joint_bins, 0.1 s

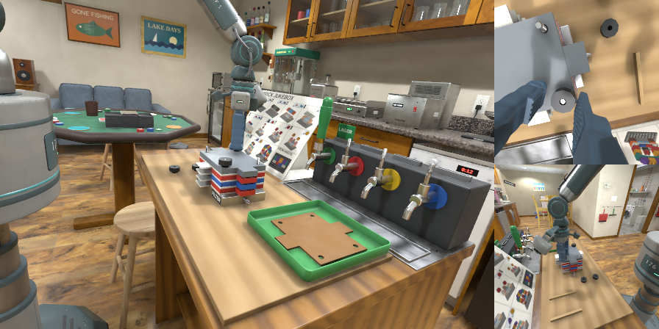R joints 18 49 89 0 42 17, 616 -194 120, 0 0 -100, 57 82 0, 41. Torso joints 258. Camera 228 -828 295, 53 79 -30, 84 -53 10

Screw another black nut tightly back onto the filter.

128 126 132 128 126 82 117 128
